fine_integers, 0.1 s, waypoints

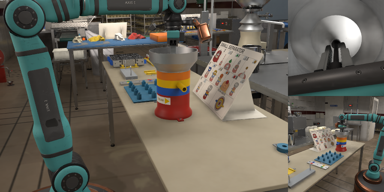R 527 -75 228, 0 0 -100, 64 77 0, 20. Camera -234 -986 445, 53 79 -30, 83 -56 -3
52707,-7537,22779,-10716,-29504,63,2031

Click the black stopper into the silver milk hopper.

52669,-7517,22778,-10723,-29501,87,0
